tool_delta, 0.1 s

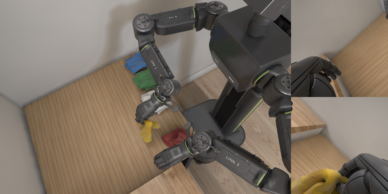R -76 820 334, -21 97 -12, -85 -25 -48, 0, tips 9 43 99, 19 49 105, 5 53 106, -11 46 103, -24 45 92. L 7 825 177, -25 97 0, 90 24 35, 68, tips 12 1 105, 18 -79 105, 3 -80 105, -11 -80 102, -23 -80 90. Base. Camera 1802, -8 87 48, 100 9 0

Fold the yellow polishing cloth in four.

R501512503500500500500t508521486i498482491m500486493r500499499l500500500 L501500500500500500501t500500500i500500500m500500500r500500500l500499499 B492498500
